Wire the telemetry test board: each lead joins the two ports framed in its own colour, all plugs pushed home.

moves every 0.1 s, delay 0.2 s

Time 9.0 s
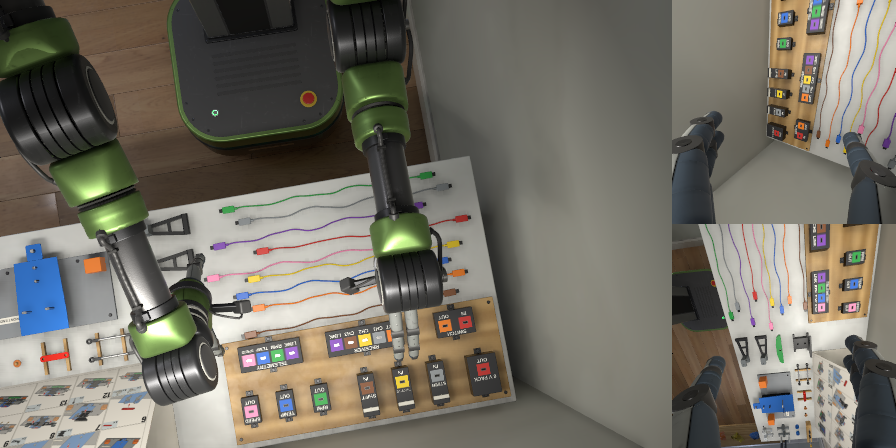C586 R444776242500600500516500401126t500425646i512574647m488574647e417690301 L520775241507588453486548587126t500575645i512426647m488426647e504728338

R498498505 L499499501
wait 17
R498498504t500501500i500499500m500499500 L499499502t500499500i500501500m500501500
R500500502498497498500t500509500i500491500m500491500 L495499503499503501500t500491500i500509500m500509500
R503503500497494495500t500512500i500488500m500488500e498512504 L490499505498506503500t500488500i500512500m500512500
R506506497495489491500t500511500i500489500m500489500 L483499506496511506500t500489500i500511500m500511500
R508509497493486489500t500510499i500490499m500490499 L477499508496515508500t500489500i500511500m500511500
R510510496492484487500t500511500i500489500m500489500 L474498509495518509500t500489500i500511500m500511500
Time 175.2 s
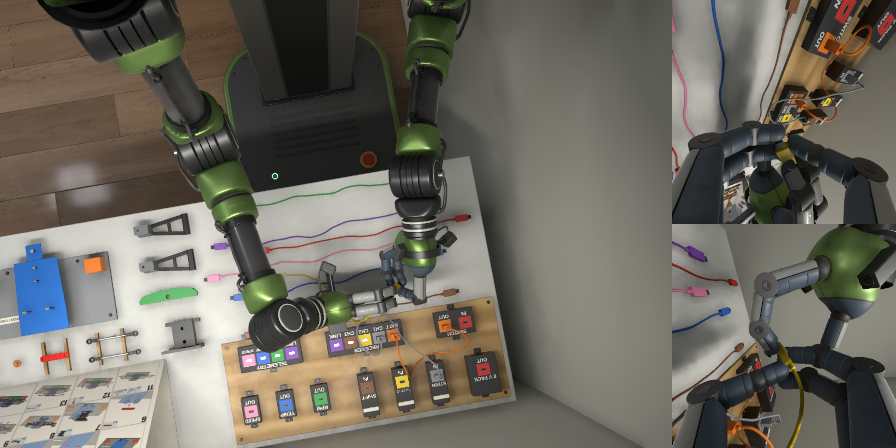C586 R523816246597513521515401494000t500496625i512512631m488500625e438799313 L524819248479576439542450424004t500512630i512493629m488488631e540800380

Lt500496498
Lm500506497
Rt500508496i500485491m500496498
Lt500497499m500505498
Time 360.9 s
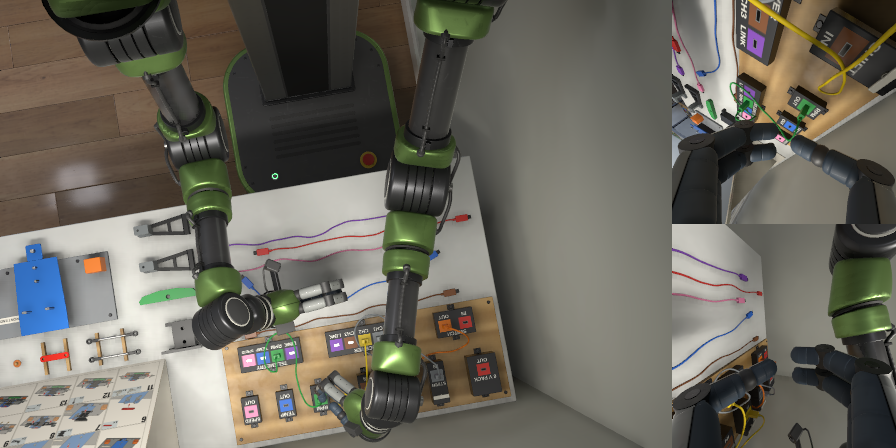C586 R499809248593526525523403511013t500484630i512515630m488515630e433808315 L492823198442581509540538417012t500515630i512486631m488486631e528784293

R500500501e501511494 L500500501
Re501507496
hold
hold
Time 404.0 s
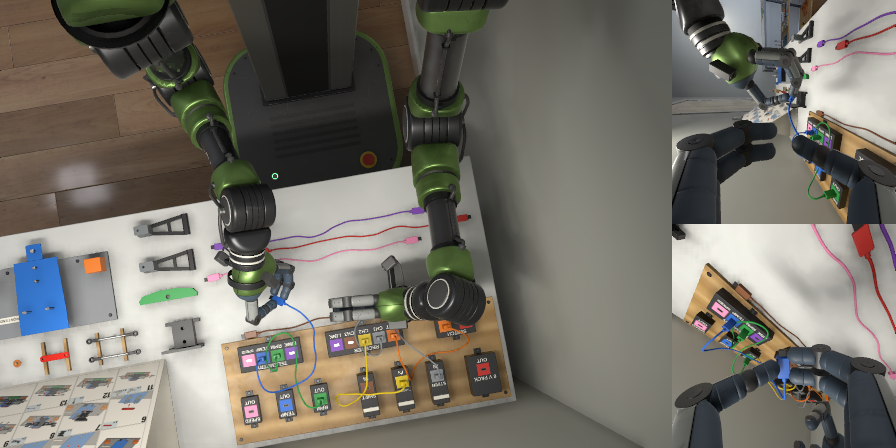C586 R471820243532584456546527585007t500487628i512512630m488511630e422817349 L493809239404525490526597497014t500516629i512485631m488485631e538812325

R512496499
R503498500498500498500
hold
hold
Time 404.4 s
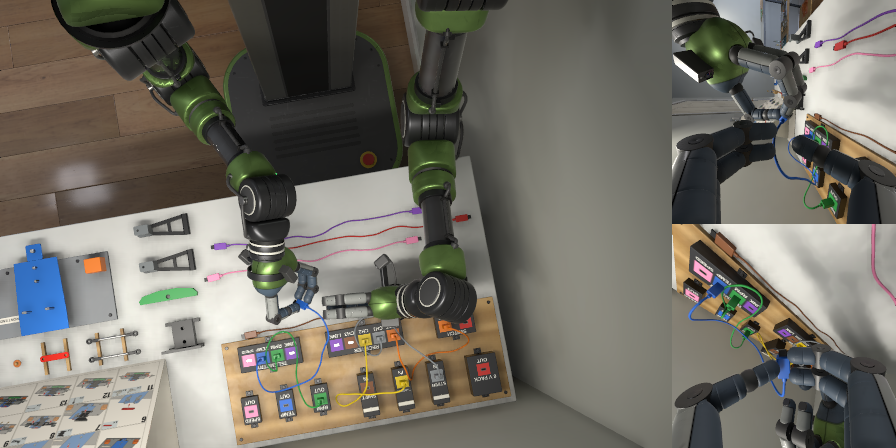C586 R480817241539573444551533579007t500487628i512512630m488511630e420817349 L490813240404525490525597498014t500516629i512485631m488485631e537812326

hold
L492501501502500500500
L484502500503501500500
L477504499504502499500
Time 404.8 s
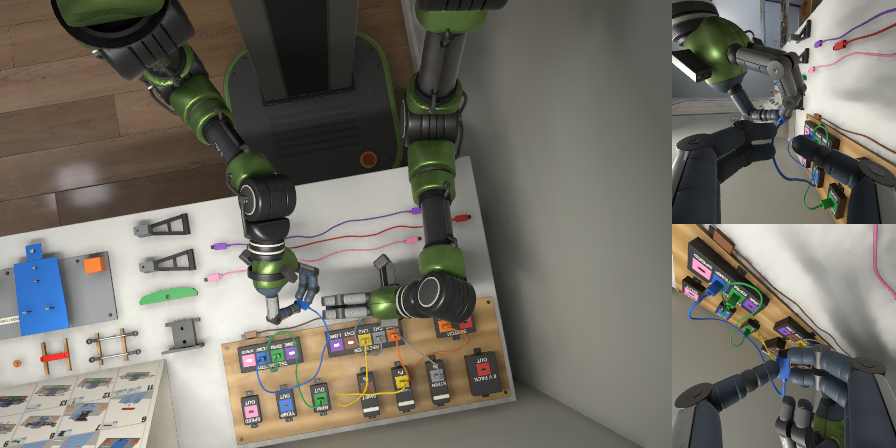C586 R480817241540572444551533579007t500487628i512512630m488511630e420817350 L490813240404525490526597497014t500516629i512485631m488485631e537812326

L475505499504502499500
L477505500
L482504501m500501500
R501499501 L489502501
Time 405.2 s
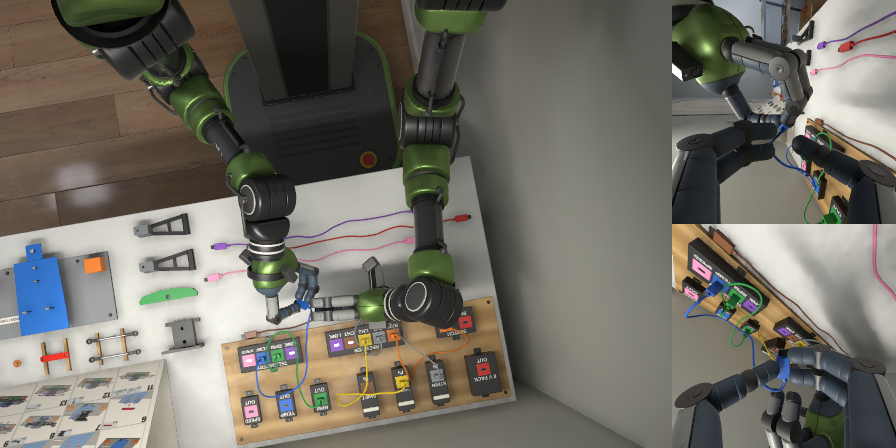C586 R480817241540572444551533579007t500487628i512512630m488512630e419817350 L484814239404526493526597501015t500516629i512485631m488484631e536812324

Rt500507497i500492495
hold
Lt500496500i500504500m500504501
Rt500508495i500493496 Lt500495500i500505500m500505500
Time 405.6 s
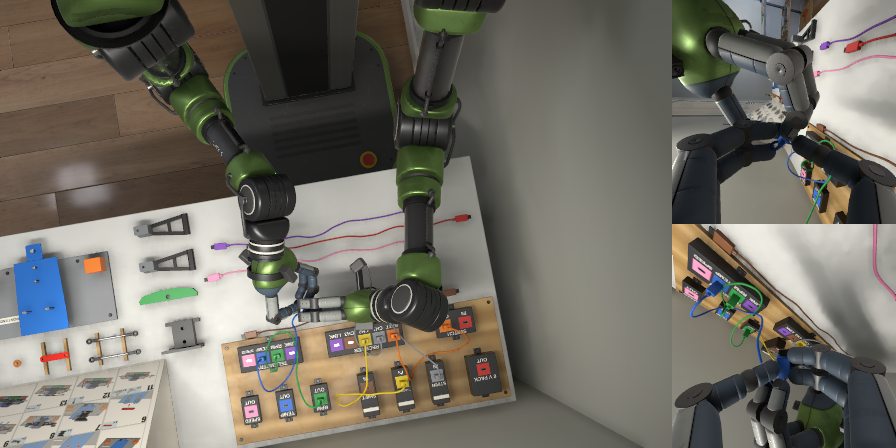C586 R480817241540572444551533579007t500487628i512512631m488511630e419817350 L479815239404526494526596502014t500516629i512485631m488485630e534811324

Lt500495500i500505500m500505500
Lt500495500i500505500m500505500
Lt500501500i500505500m500505500
Lt500501500i500505500m500505500
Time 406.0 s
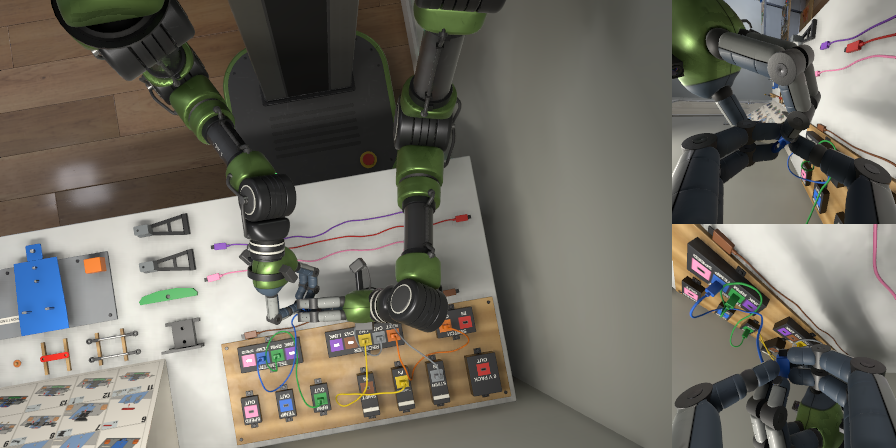C586 R480817241540572444551533579007t500487628i512512630m488511630e419817350 L479815239404526494526596502007t500513630i512488631m488489631e534811324

Li500505500m500505500
Li500506500m500506500
Li500501499m500506499
Li500500499m500506499
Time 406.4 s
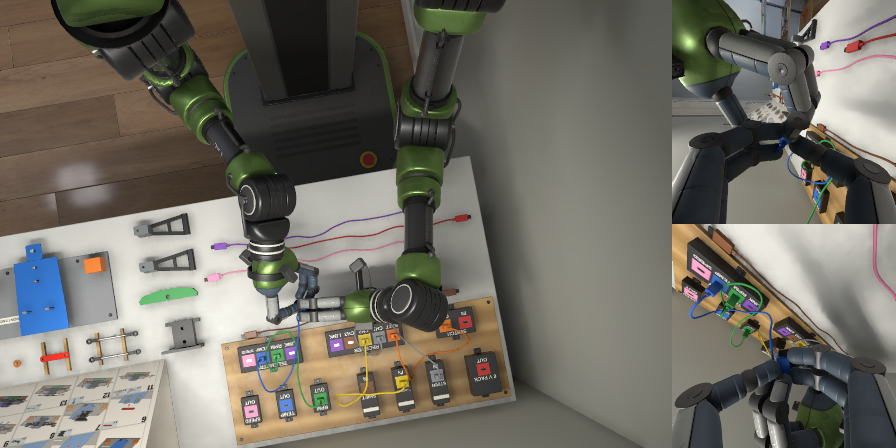C586 R480818241540572444551533579007t500487628i512512630m488511631e419817350 L479815239404526494526596502004t500513630i512492631m488493631e534811324

Lt500488493i500509495m500507495
Lt500479484i500517489m500514489
Lt500474476i500522484m500518484
Lt500479482i500520487m500513490
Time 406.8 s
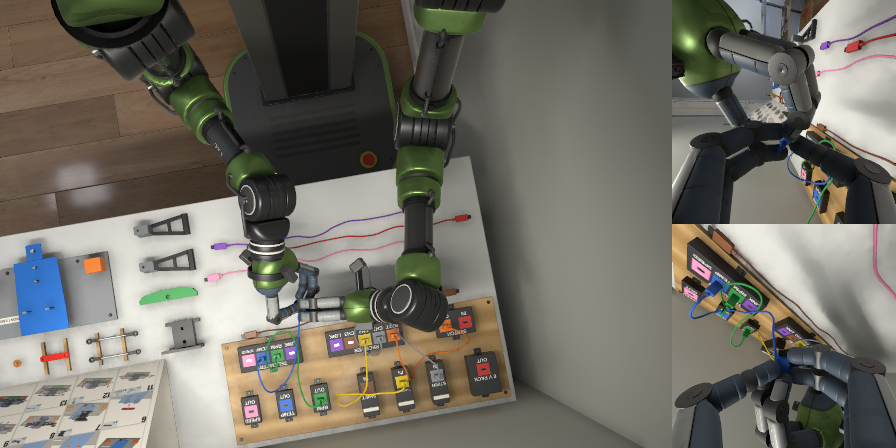C586 R480817241540572444551533579007t500487628i512512630m488511631e419817350 L479815239404526494526596502000t500512630i512493630m488498631e534811324

Rt500504498i500496498m500496498 Lt500483487i500518489m500508495
R500500501500499501500t500501500i500500501m500499500 Lt500486490i500516491m500504497
R499501501499496502500t500499500i500502500m500501500 Lt500483488i500518489m500506495
R498502500498490505500t500498500i500503500m500503500
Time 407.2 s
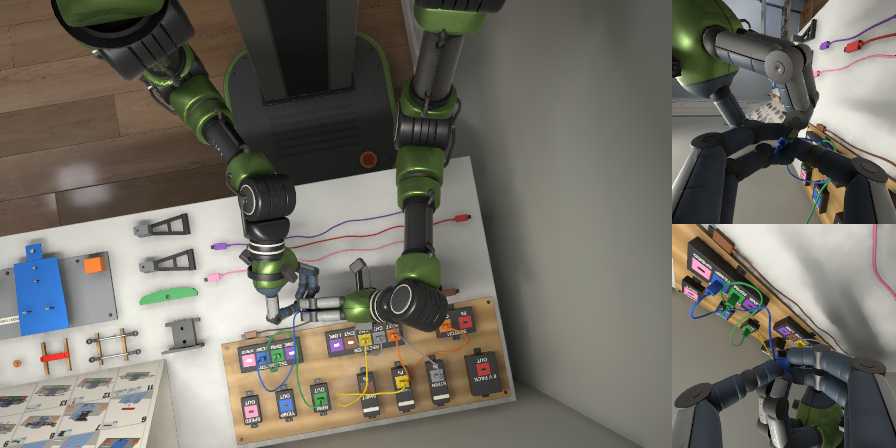C586 R480817241540572444551533579008t500487628i512512630m488512631e419817350 L479815239404526494526596502000t500509627i512492631m488504626e534811324

R497503500497484507500t500497500i500504500m500503500 Lt500487491i500515491m500504497
R496503500496481509500 Lt500490494i500513492m500503498
R496503500495479509500t500498499
R496503500495479510500t500500499m500502500 Lm500503498
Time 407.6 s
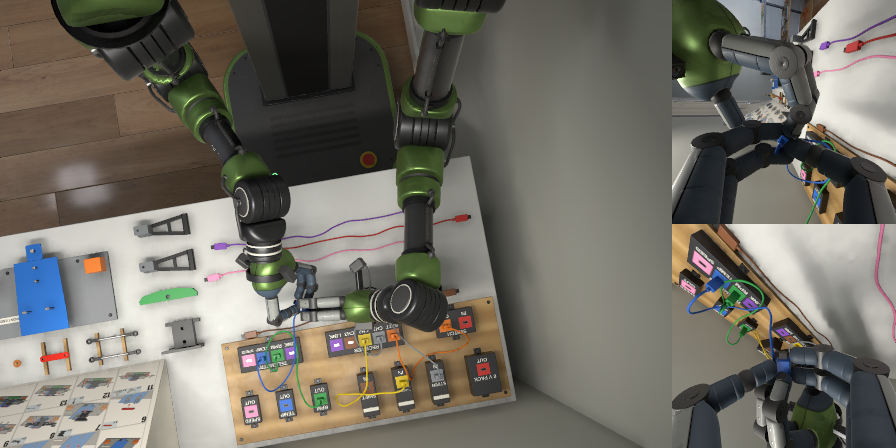C586 R480818241542573447542536583013t500484628i512514630m488514631e419817351 L479815239404526494526596502000t500508627i512492632m488503627e534811324

R496503500495481509500t500500501i500501500
R497502500496484507500
R498501500497489505500t500499502
hold
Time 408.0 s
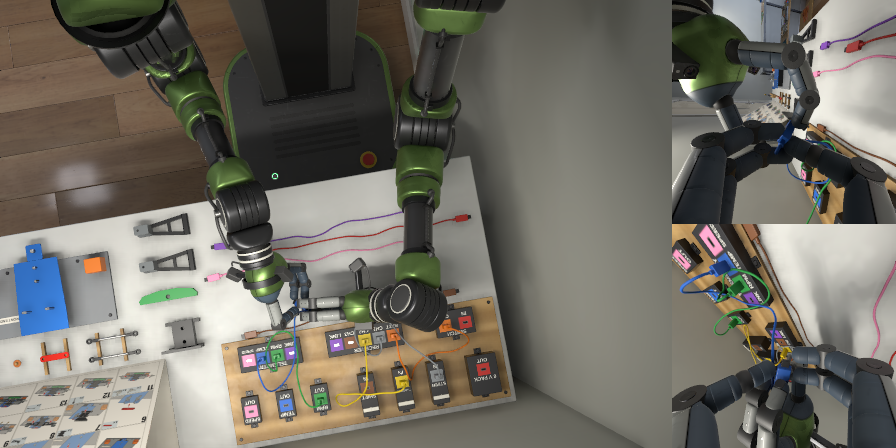C586 R479819241546576454516544588016t500483628i512516631m488516631e420816354 L479815239404526494526596502000t500509627i512492632m488502627e534811324

Rt500499500
hold
Rt500505500i500495500m500494500
hold
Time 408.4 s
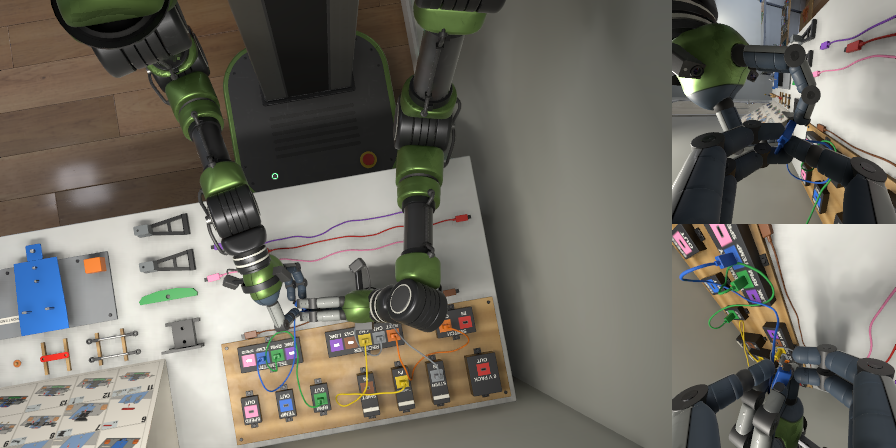C586 R478820241547577456506547588017t500482630i512517631m488517631e421816355 L479815239404526493526596502000t500509627i512492632m488502627e534811324

Ri500495500
Rt500501499i500499499m500499499
Rt500508495i500494497m500493496
Rt500515490i500489494m500488493
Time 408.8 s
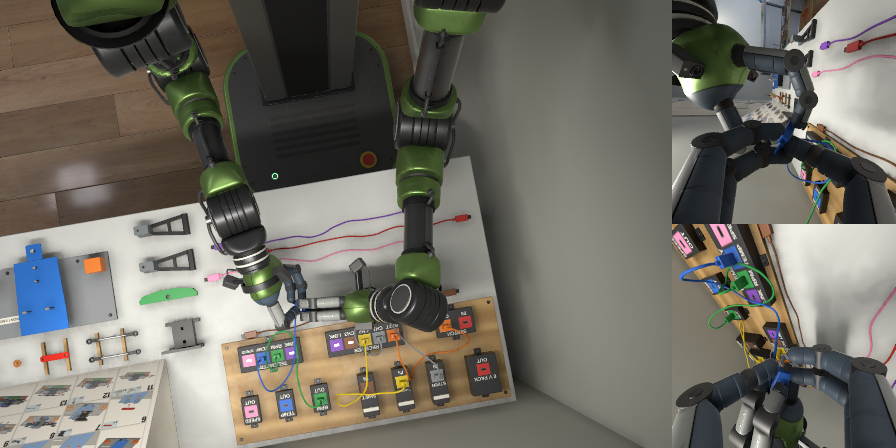C586 R478820241547577456506547588009t500486630i512512631m488512631e421816355 L479815239404526493526596502000t500509627i512492632m488502627e534811324

Rt500518488i500487493m500485492
Rt500515489i500491495m500487492 Lt500488492i500515491m500504497
Rt500512492i500496499m500487493 Lt500486490i500517490m500506496
Rt500509495i500501502m500489495 Lt500484488i500519488m500508494
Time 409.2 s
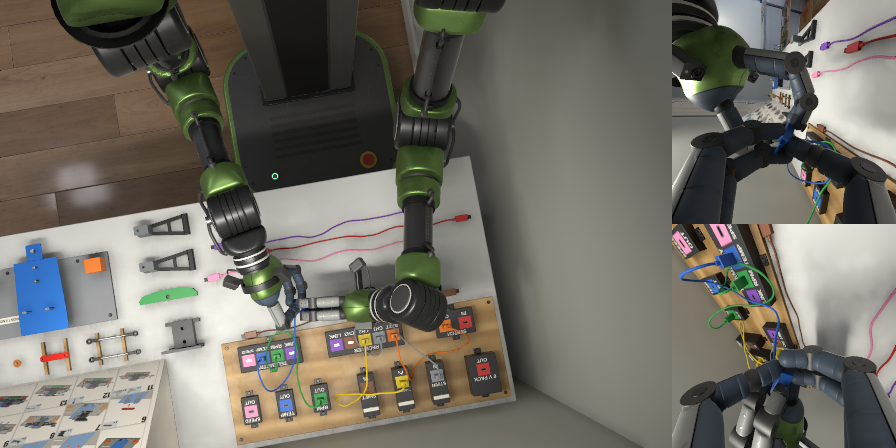C586 R478820240547577456506547588000t500491627i512502625m488512631e421816354 L479815239404526494526596502000t500509627i512492632m488502627e534811324

Rt500506497i500503503m500490496 Lt500482486i500521486m500510493
Rt500505497i500504502m500492496 Lt500480483i500523484m500512491
Rt500504498i500504502m500493497 Lm500511492
Rt500503499m500494498 Lt500483487i500521486m500508494
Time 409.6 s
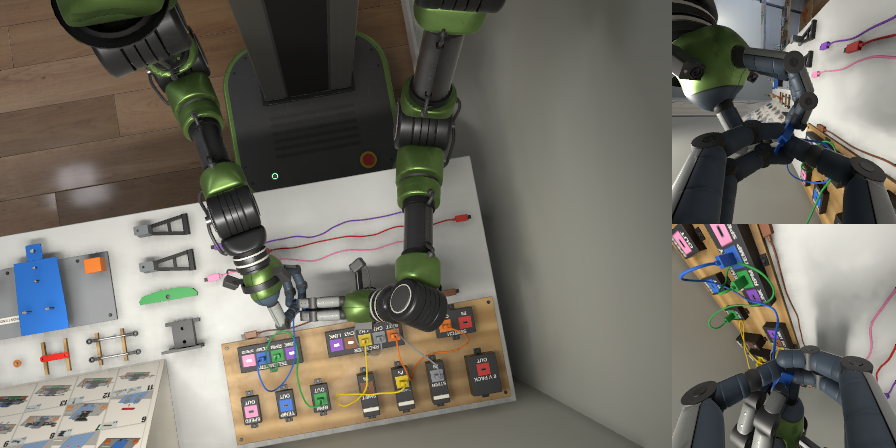C586 R478820240547577456506547588000t500491628i512502627m488512631e421816354 L479815239404526494526596502000t500508627i512492632m488503627e534811324

Rt500502499m500495498 Lt500487491i500518488m500505497
Lt500490494i500515491m500503499
Ri500501500m500496498 Lm500502499
Lt500490494m500503498
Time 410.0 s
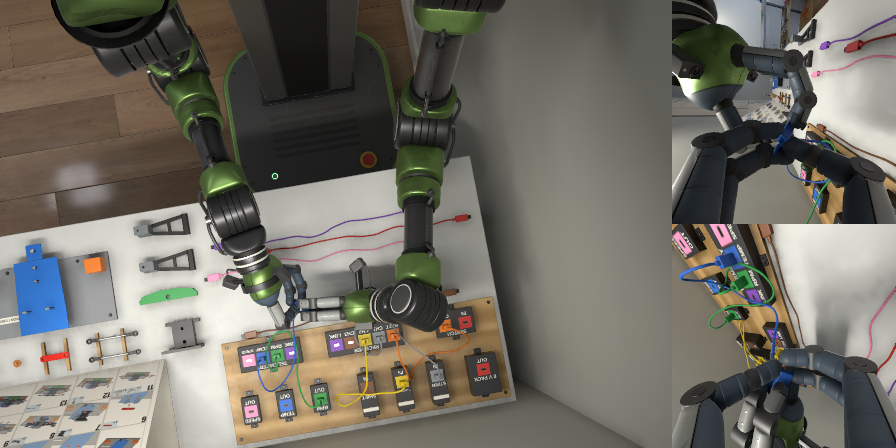C586 R478820241547577456506547588002t500489629i512506628m488512631e421816354 L479815239404526494526596502000t500508627i512492633m488504627e534811324

Ri500500499 Lt500491495i500513492m500502498
Rt500504497i500499499m500495498 Lt500497498i500506494m500495500
Lt500505501i500498497m500486503
Rt500505497i500501501m500493497 Lt500508502i500494498m500484503
Ri500500501 Lt500509503i500493499m500484504
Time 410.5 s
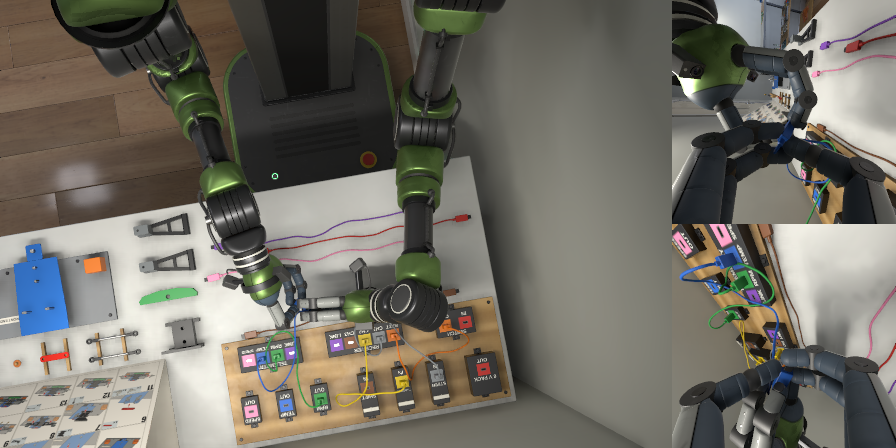C586 R478820241547577456506547588003t500489629i512506627m488512631e421816355 L479815239404526494526596502000t500508627i512492633m488502627e534811324

Rt500506497m500492496 Li500494500m500491502
Lt500502501i500497500m500497501
Rt500505498 Li500499500
Rt500504498 Lt500499500i500501500m500501500
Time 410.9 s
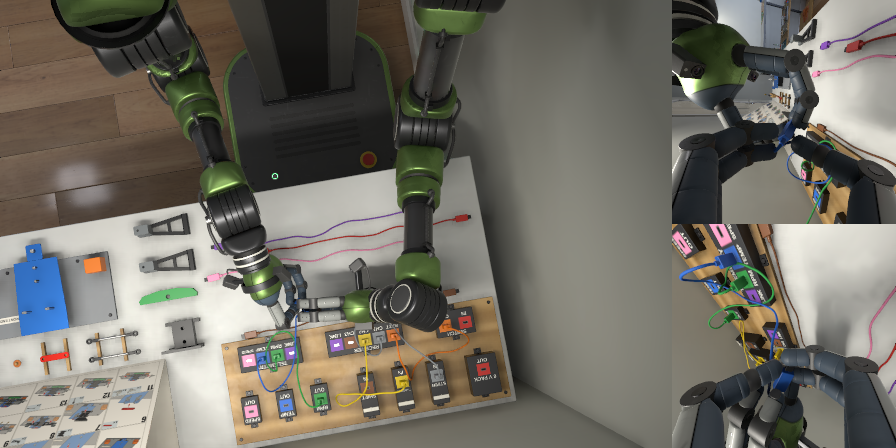C586 R478820241547577456506547588002t500490628i512506628m488512632e421816355 L479815239404526493526596502013t500516629i512486631m488485631e534811324

Rt500503499i500501501m500493497
hold
Rt500503499m500494497
Rt500502499i500501500
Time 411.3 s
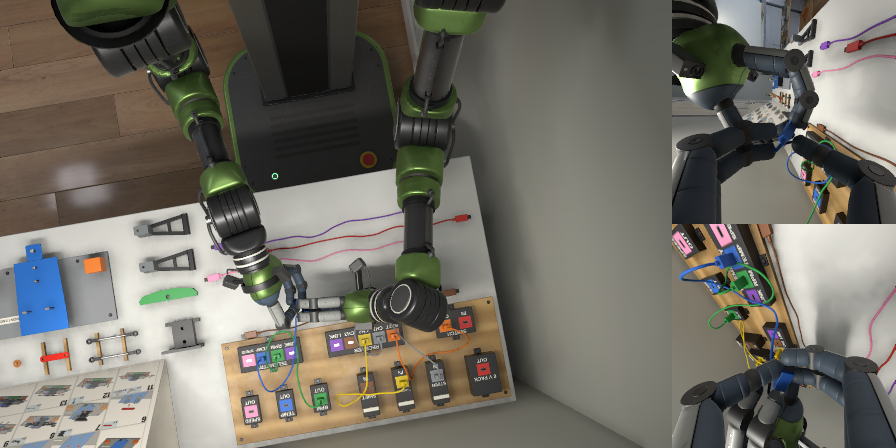C586 R478820241547577456506547588002t500490628i512506628m488512632e421816355 L479815239404526493526596502014t500516630i512485631m488485631e534811324

hold
Ri500501500m500495497
Rt500502499
Rm500494497
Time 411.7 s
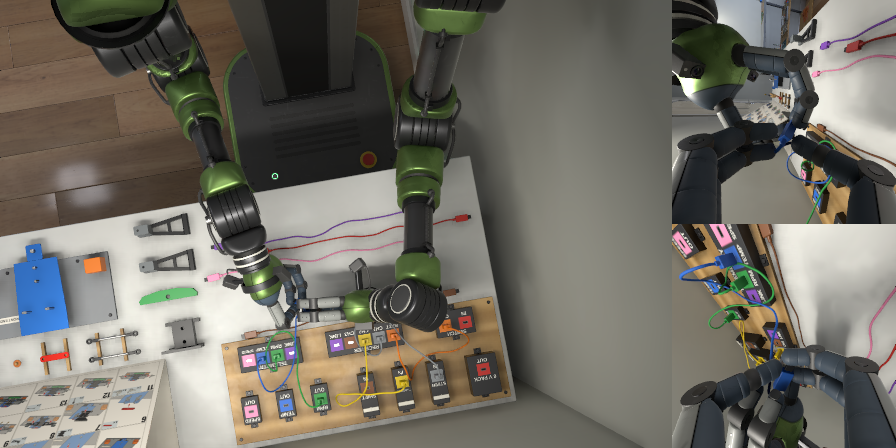C586 R478820241547577456506547588003t500490629i512507629m488513632e421816355 L479815239404526493526596502013t500516630i512486630m488486631e534811324

Rt500503498 L501500502499496504500
L502501504498492507500
Rt500504498 L503502505497489509500
R500499501 L502502506497490508500
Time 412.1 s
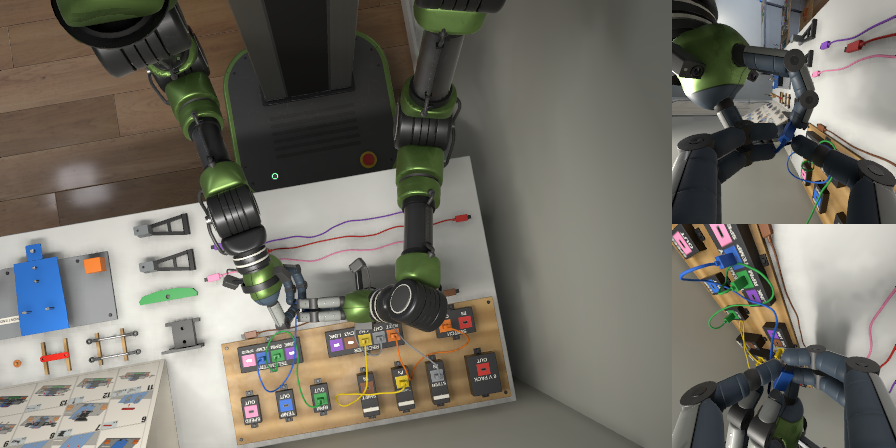C586 R478820241547577456506547588003t500490629i512507629m488513632e421816355 L479815239404526493525597502013t500516630i512486630m488486631e534812325

Rt500504498i500499500m500493497 L501501504498493506500
hold
hold
Rt500503498 Lt500496500i500503500m500504499
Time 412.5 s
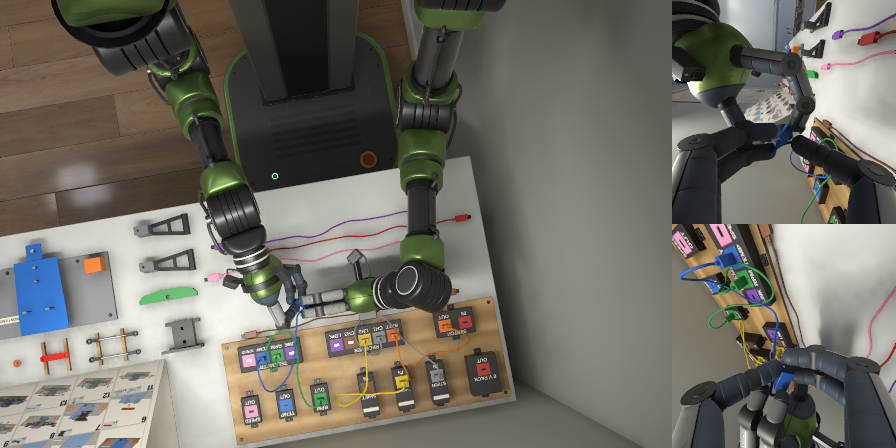C586 R478820241547577456506547588003t500490628i512507629m488513632e421816355 L480816240403516481516599501013t500516630i512486630m488486631e535814333

Ri500501500m500494497 Lt500495500i500505500m500506499
Rt500502499 Lt500495500
Lt500495500i500505500m500505500
Lt500495500i500505500m500505500
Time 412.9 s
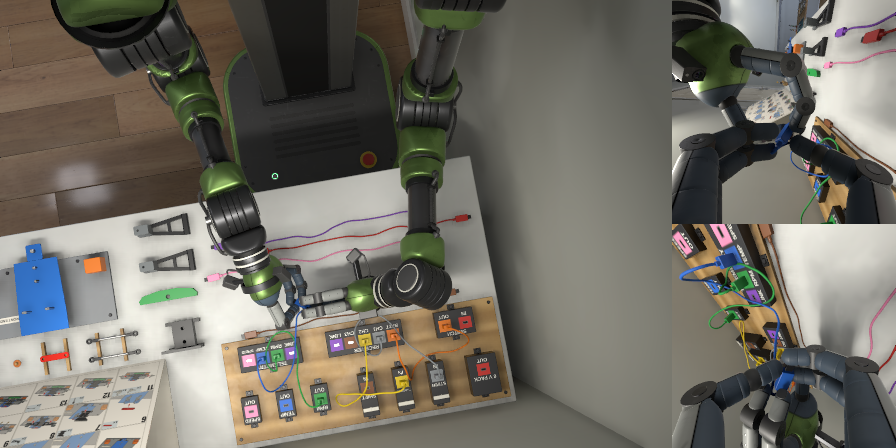C586 R478820240547577456506547588003t500490628i512507629m488513632e421816354 L480816240403515480515599501009t500513630i512488631m488487631e535815334

Rt500503498m500493496 Lt500500499i500505500m500505500
Ri500499500 Lt500501499i500500499m500506499
Li500499499m500506499
Rt500504498 Lm500506499
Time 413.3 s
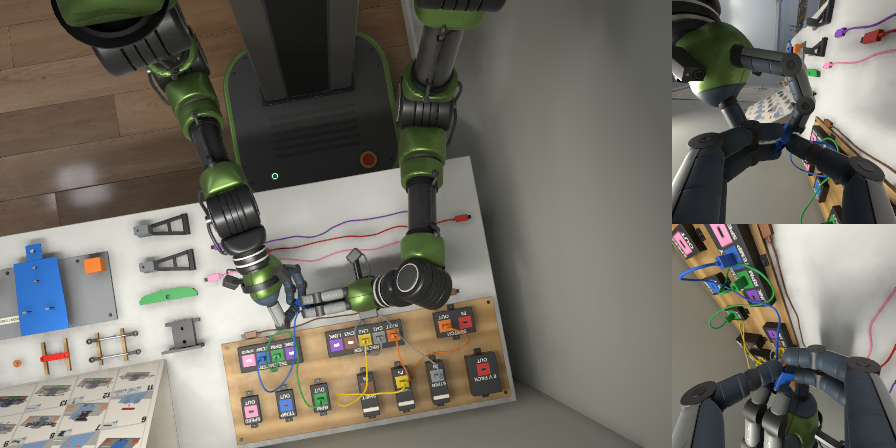C586 R478820241547577456506547588003t500490628i512508629m488513632e421816355 L480816240403515480515599501002t500510630i512491632m488491631e535815334

Rt500502499i500501500m500494497 Lm500506500
Rt500501500i500502501m500495498 Lt500492495i500506497m500505496
Lt500486491i500511495m500509493
Li500511494m500509492
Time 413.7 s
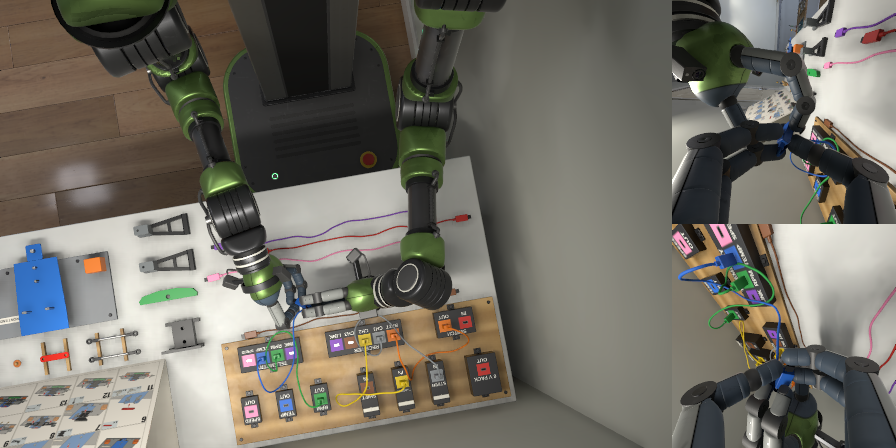C586 R478820241547577456506547588003t500490628i512507629m488513632e421816355 L480816240403515480515599501002t500512630i512491631m488496632e535815334

Lt500486490i500512493m500510493
Lt500484488i500515491m500512492
Lt500483487i500516490
hold
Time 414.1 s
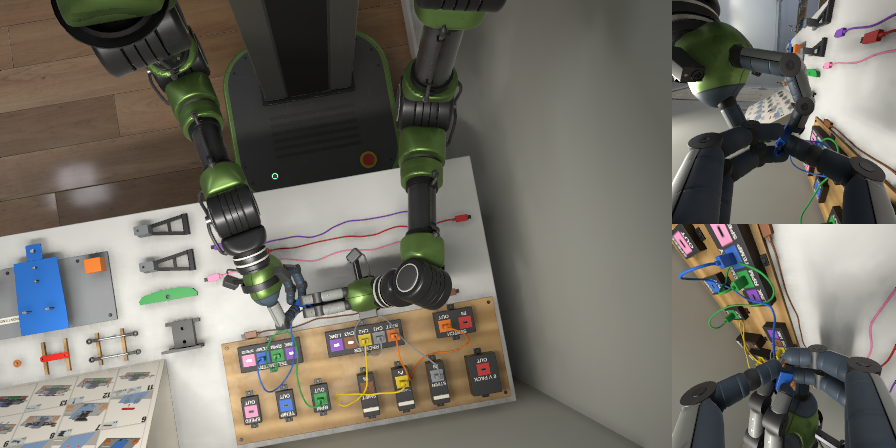C586 R478820240547577456506547588005t500489629i512509630m488513632e421816354 L480816240403515480515599501000t500508628i512491631m488499629e535815334

Lm500510493
hold
Rt500501499m500497499
Rt500501500m500499500
Rt500499500i500502500m500501500
Rt500497500i500503500m500503500
Rt500496500i500505500m500504500
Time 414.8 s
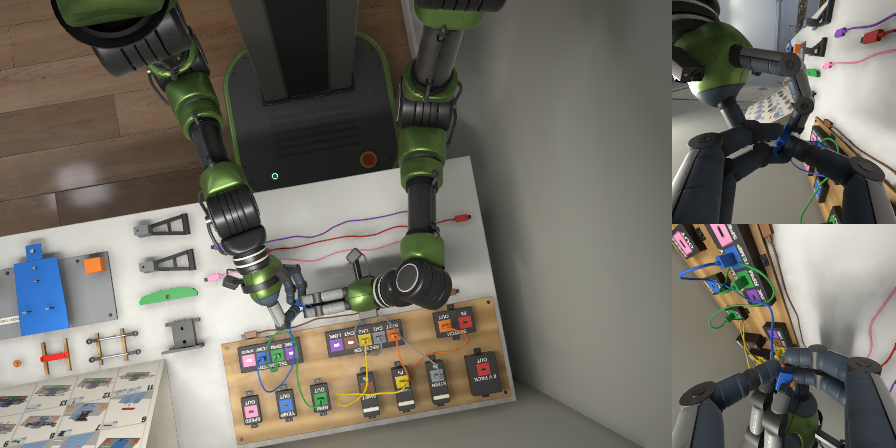C586 R478820240547577456506547588005t500489629i512509630m488513632e421816354 L480816240403515480515599501000t500508627i512491631m488501628e535815334

Rt500493500i500508500m500507499
Rt500494500m500504499
Ri500505501m500502499
hold
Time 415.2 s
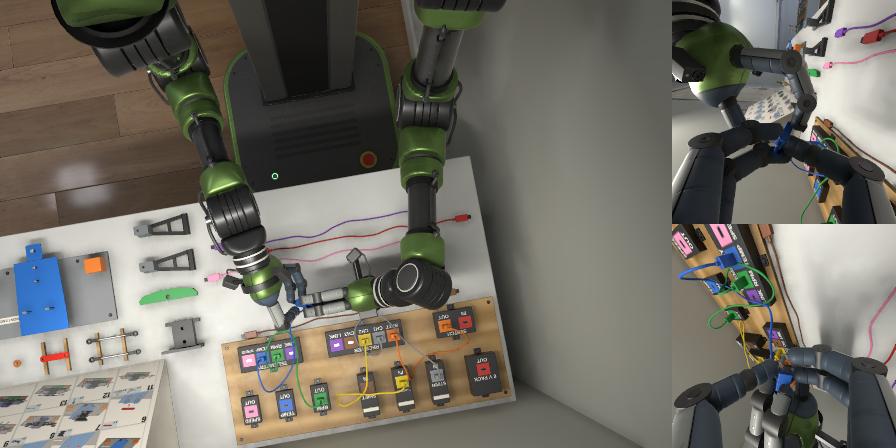C586 R478820240547577456506547588013t500485629i512513630m488517632e421816354 L480816240403515480515599501000t500507627i512491631m488501628e535815334

hold
R498499502500501500500
R495497505501503499500
R490494510502506498500 L500500500
R483490516504511496500 L500500496498502498500
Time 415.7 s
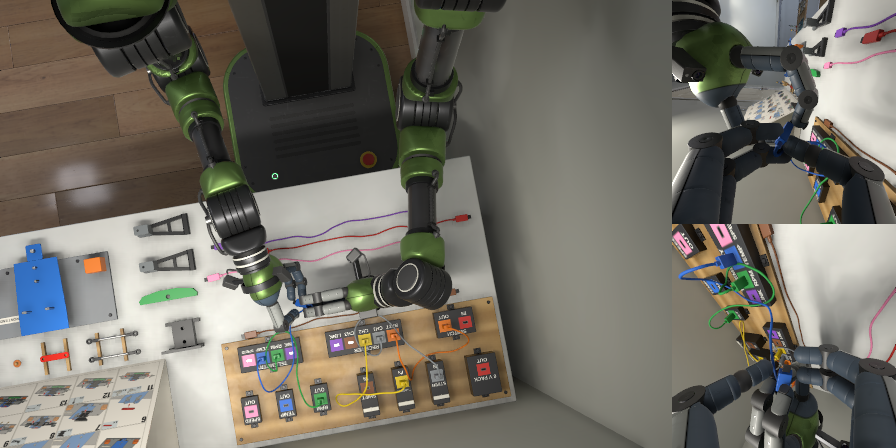C586 R478820240547577456506547588021t500481629i512518631m488519631e421816355 L480816240403515480515599501000t500507627i512491631m488501628e535815334

R481488519507514494500t500501499i500499499m500498499 L498500490496504495500
R485490519511514493500t500508496i500494497m500494497 L496500480492508491500
R493493515513511492500t500501499i500499499m500498499 L495500472489511488500
R501497512516508492500t500508496i500494498m500494497 L494500467488513487500
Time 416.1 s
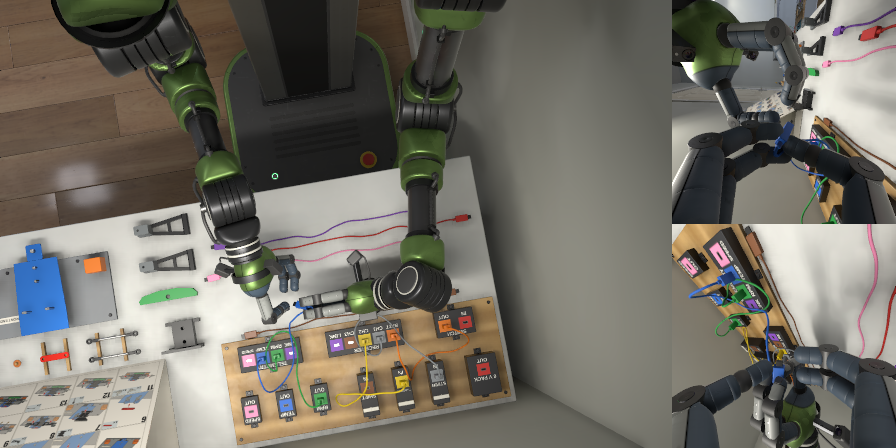C586 R473817245545577455517542589021t500481629i512518631m488519631e419815359 L480816239403517482517599500000t500507627i512491631m488502628e535814332

R507499510517506491500t500499503i500500502m500499502 L494500466487513486500t500482485i500519488m500511492
R509500509518505491500t500503499i500497499m500497499 L494500466487513486500t500480483i500521486m500513490
R509500509518504491500t500497503i500501502m500501502 L493501467486513485500t500478480i500523484m500514489
R509500509518504491500i500501501 L493500467486513485500m500514489
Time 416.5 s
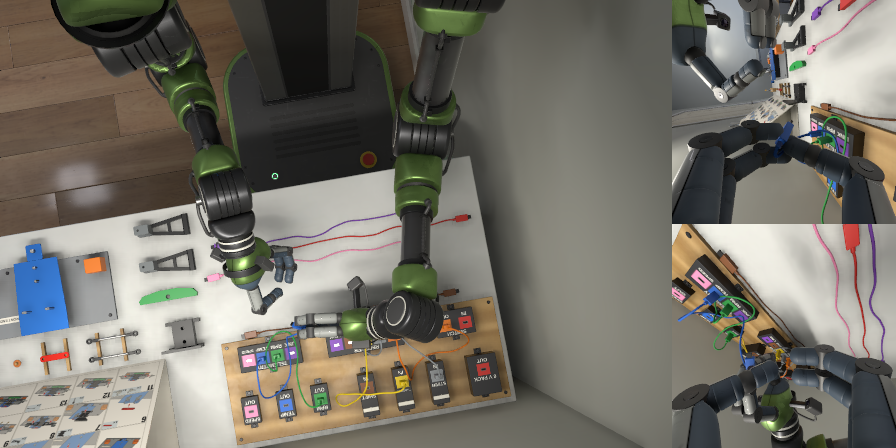C586 R472816249548579463531524592010t500487626i512514629m488514629e420816356 L478817229405529492530594484000t500507627i512491631m488502628e533809318

R509501509518504491500 L493501467486512485500
R510501509518505491500 L493500466487512485500
R510501509518505491500 L493501466487512485500
R509501509518505491500 L493500466487513485500
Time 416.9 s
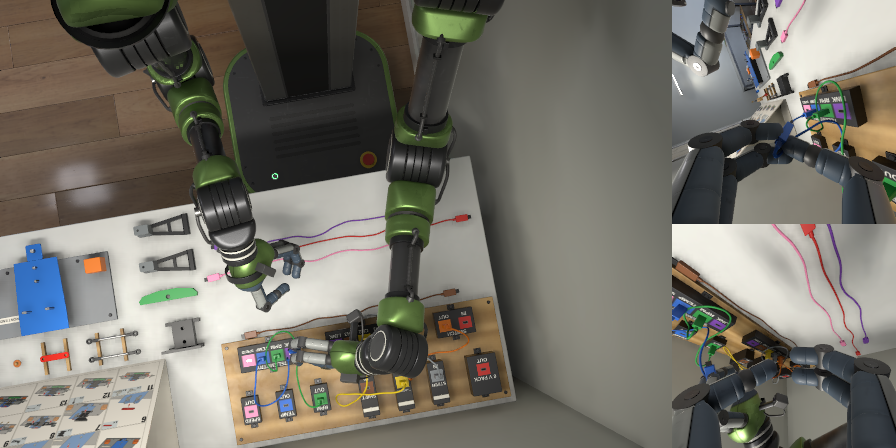C586 R475816252554580475536504593013t500485629i512514630m488514630e423817349 L476818219409542500540585466000t500507627i512491631m488503627e530801306

R509501509518504491500 L493500467486513485500
R509500509517504491500 L493500467486513486500
R510501509518505491500 L493500467486513486500
R510501509518505491500 L493501467486513486500
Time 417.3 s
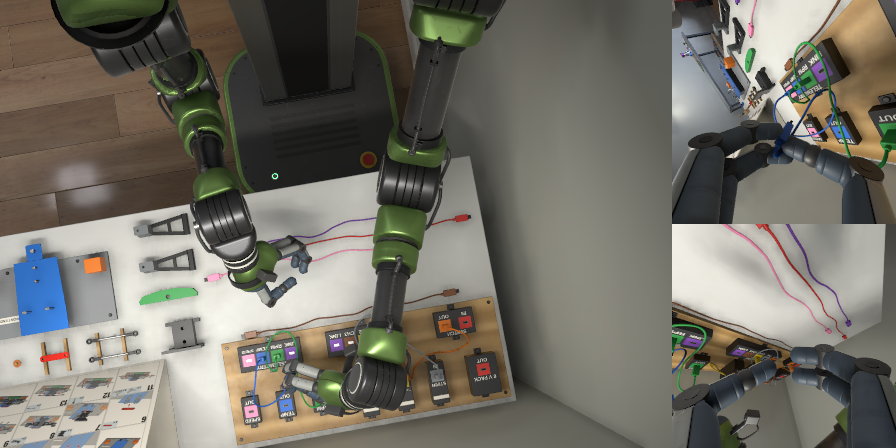C586 R479817255562577490541478588014t500484629i512515630m488515631e426818344 L474819205420559507547569446000t500507627i512491631m488503627e525792295

R509501509518505491500 L494503470487511486500
R509501509518504491500 L495508475489509488500
R509501509517504491500 L496515483492506492500
R510501509517504491500 L498523491
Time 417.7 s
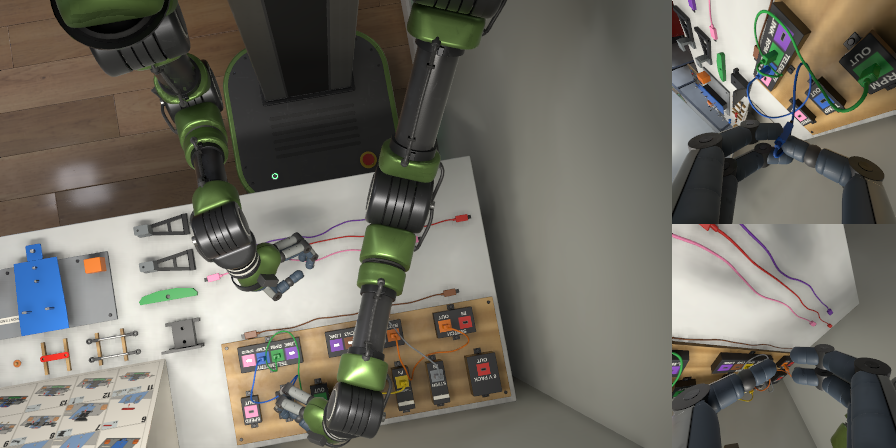C586 R482817258570571502543456579014t500484629i512515630m488515631e428818339 L472820194432573508547552429000t500507627i512491631m488503627e520782286

R510502509518505492500 L500528497498501498500t500480483i500521486m500511491
R510502509518505492500 L501530501t500483486i500519488m500509493
R510502509518505491500 L501526502t500484488i500518489m500508494
R509502510518505491500 L501519503
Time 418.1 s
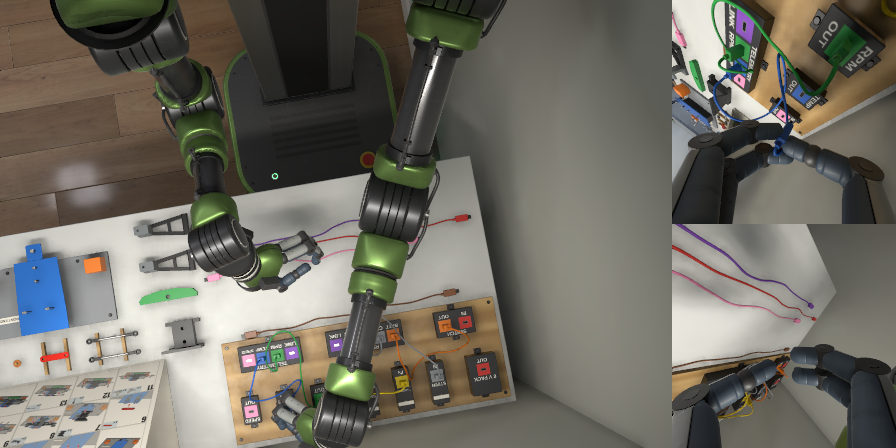C586 R485818261577562512541436565014t500484629i512515630m488515631e429818336 L471827189438578507547544423000t500507627i512491631m488503627e518778283

R509501510518505491500 L500511504
R509502510517504491500 L499504507
R510502510517504491500 L499500507
R510502510518505491500 L500498505
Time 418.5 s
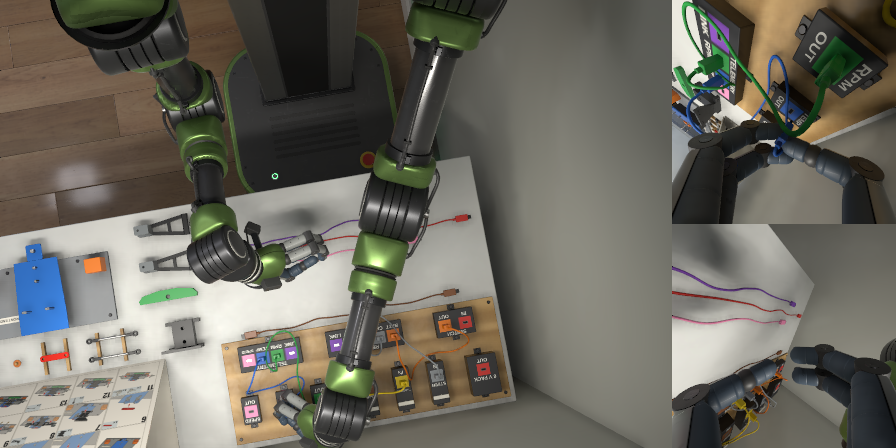C586 R489818264584550519537420547014t500484629i512515630m488515631e429818335 L471834189438578506547543423000t500507627i512491631m488503627e518778284

R510502510518505491500 L500497501
R509502509517505491500
R508502508515504492500
R506501507511503494500
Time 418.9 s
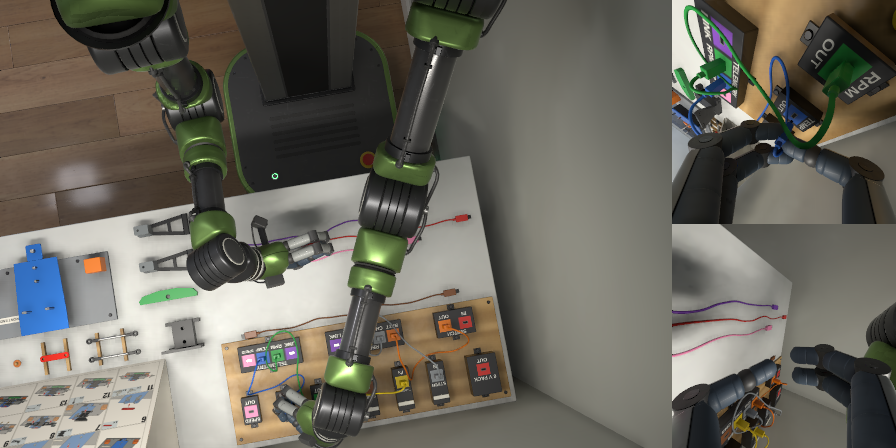C586 R492819268590537523530409527014t500484629i512515630m488515631e429818336 L471835191438578506547543423000t500507627i512491631m488503627e518780285

R504500505507502496500 L501498502
hold
hold
R501500501
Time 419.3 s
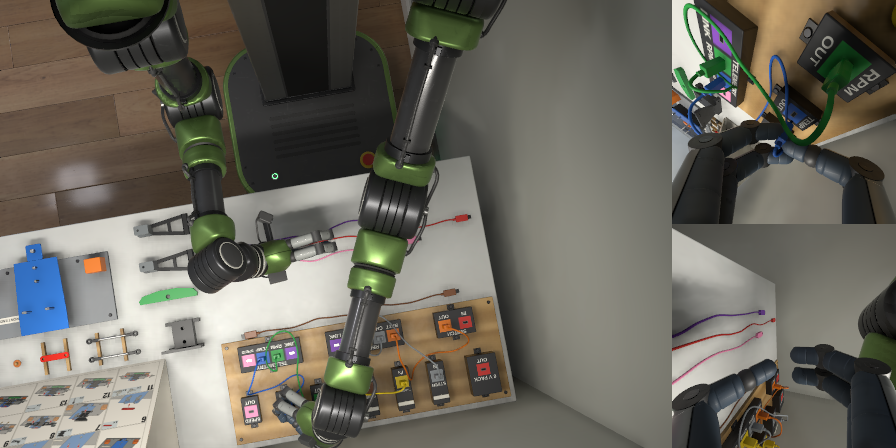C586 R494819270593526524524404513014t500484629i512515630m488515631e428818337 L471834190438578506547543423000t500507627i512491631m488503627e518779285

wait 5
R501500501
hold
hold
L500500501500502495500
L499502502500504490500
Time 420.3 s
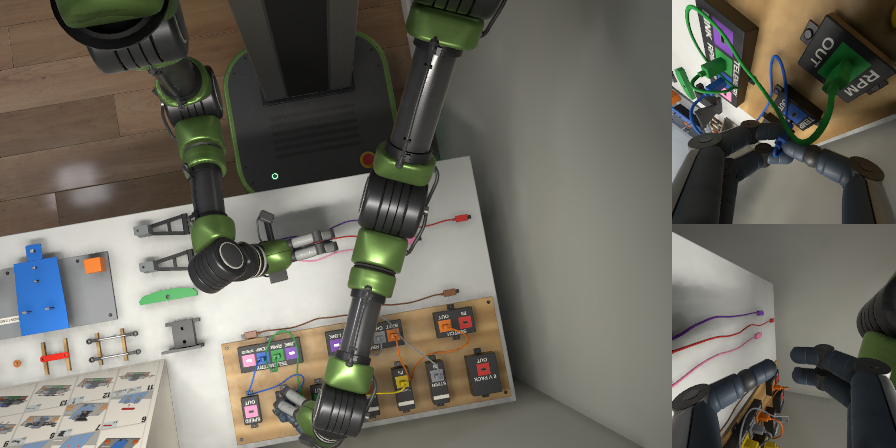C586 R495819270594525524523403511014t500484629i512515630m488515631e428818337 L471834191438578506547543423000t500507627i512491631m488503627e518780285

L498504502501506486500
L498505503501506485500
hold
L500501502500502494500
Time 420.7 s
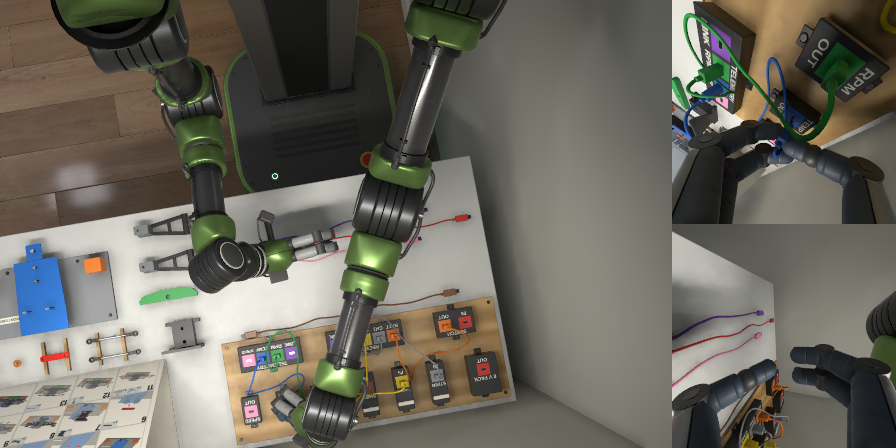C586 R495819270594525524523403511014t500484629i512515630m488515631e428818337 L471836191447584510548539421000t500507627i512491631m488503627e516777283

hold
hold
hold
hold
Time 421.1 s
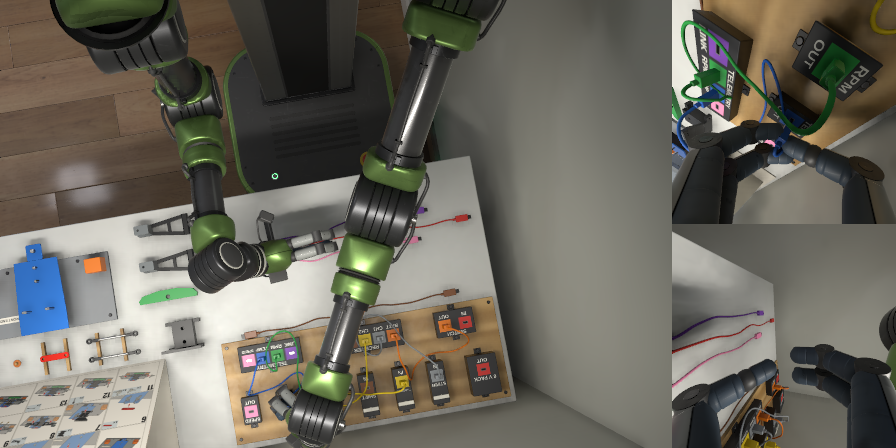C586 R495819270594525524523403511014t500484629i512515630m488515631e428818337 L470836191454588511548535420000t500507627i512491631m488503627e513773281

L499499502
L497500504
L494500505
L492500505
L493499504
